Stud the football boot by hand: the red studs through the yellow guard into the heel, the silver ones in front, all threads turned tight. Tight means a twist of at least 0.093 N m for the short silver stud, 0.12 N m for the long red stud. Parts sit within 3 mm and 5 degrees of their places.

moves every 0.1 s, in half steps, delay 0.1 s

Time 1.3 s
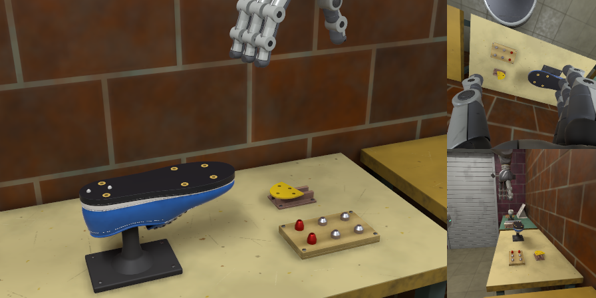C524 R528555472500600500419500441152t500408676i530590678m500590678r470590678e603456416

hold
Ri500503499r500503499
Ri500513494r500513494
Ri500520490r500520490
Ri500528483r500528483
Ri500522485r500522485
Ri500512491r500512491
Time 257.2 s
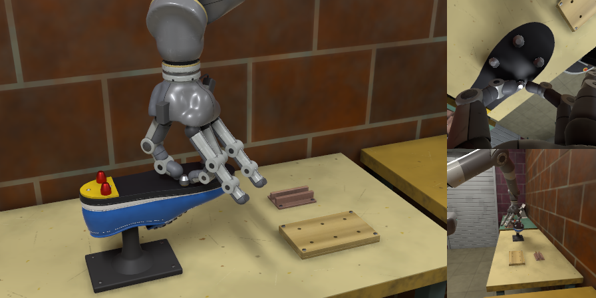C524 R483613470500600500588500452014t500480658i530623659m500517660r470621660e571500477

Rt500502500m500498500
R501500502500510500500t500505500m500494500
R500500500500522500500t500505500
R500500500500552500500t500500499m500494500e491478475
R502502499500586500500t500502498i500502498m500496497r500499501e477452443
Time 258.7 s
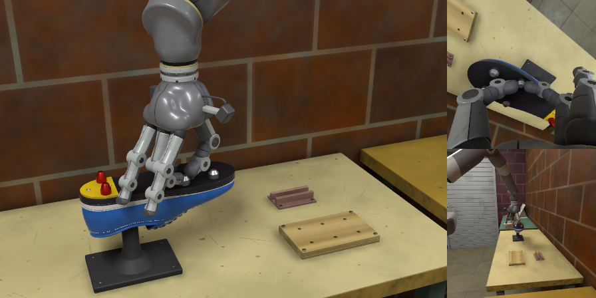C524 R483613470500600500435500424009t500482658i530607671m500514661r470607671e562487456

Ri500501499r500494503
R501498502500494500500t500504498i500506496m500493496r500498501
R500498500500482500500t500501500i500508495m500499500r500503498
R500498500500458500500t500498500m500501500r500505498
R501500502500426500500t500497500i500505497m500503500r500504498
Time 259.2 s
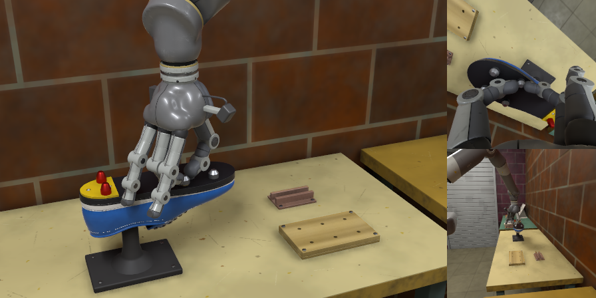C524 R483613470500600500438500422009t500482658i530601675m500514661r470600674e562487457

R502500499500404500500
R502500499500398500500
R502502499500398500500i500508495m500502500r500505497
R500502500500398500500t500501499m500501499r500512492
R500500500500396500500i500512492m500500499r500513491e516522537
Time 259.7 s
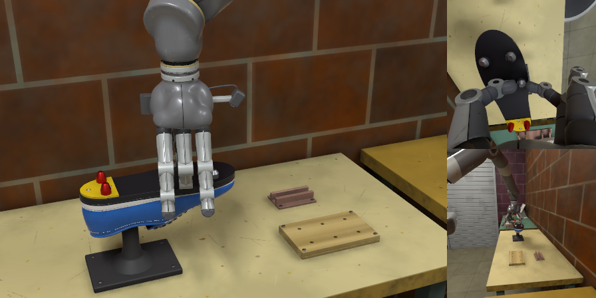C524 R483613470500600500521500402015t500479659i530604673m500517661r470606671e565490463

R502500499500394500500i500508494r500511491e528542562
R503500501500404500500i500512490r500509492e530554572
R500500504500444500500i500511491r500507494
R498500501500482500500
Ri500509493
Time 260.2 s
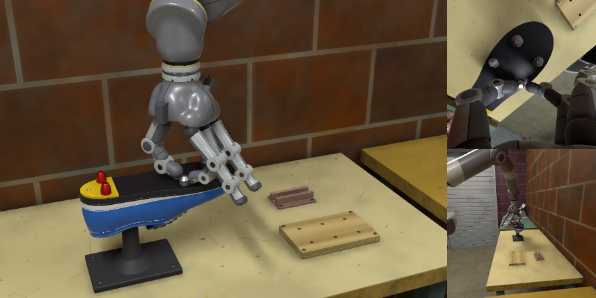C524 R483613470500600500588500452015t500480658i530616664m500518660r470622659e571499476

Ri500505496
Ri500503497
Rm500499500
R500500500500508500500t500505500m500495500
R500500500500522500500
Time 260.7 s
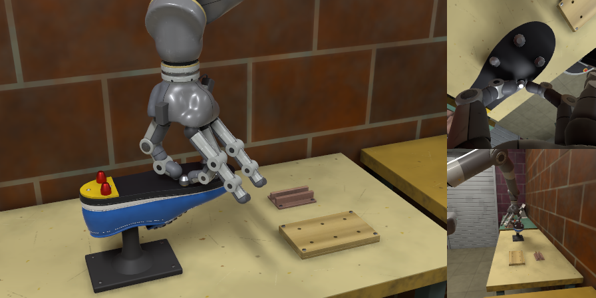C524 R483613470500600500588500453014t500480658i530624657m500518660r470624657e571499476

R502500499500550500500m500495500e494484481
R501500497500582500500t500500499m500498499e478458446
R501500497500600500500t500502497i500497503m500494496r500497503e468446422
R499500498500604500500t500506496i500493506m500490494r500493506e473460435
R498498501500604500500t500507496m500489494r500493506
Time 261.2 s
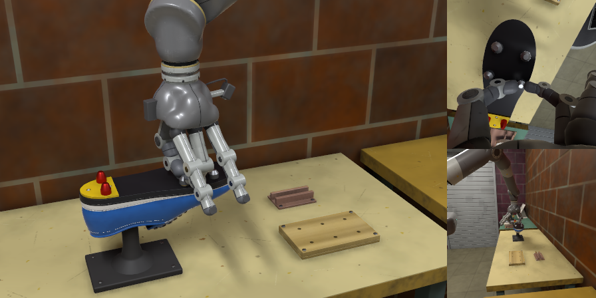C524 R483613470500600500548500412010t500482658i530624657m500514660r470624658e566491466

R498498501500602500500i500492506r500492506
R498498501501604502500t500508496i500492506m500488494r500492506
R498498501501606502500i500492506r500492506
R498498501500586500500i500492505r500492505
R499500503500544500500i500492505r500492505
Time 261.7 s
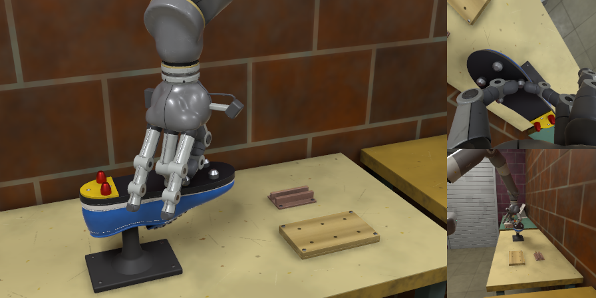C524 R483613470500600500451500413009t500482658i530613667m500514660r470612667e562487456

Ri500492505r500493504
Ri500492505r500493504
hold
R499500503500492500500t500504498i500498501m500493497r500498501
R499500503500480500500t500501500i500504498m500499500r500503498
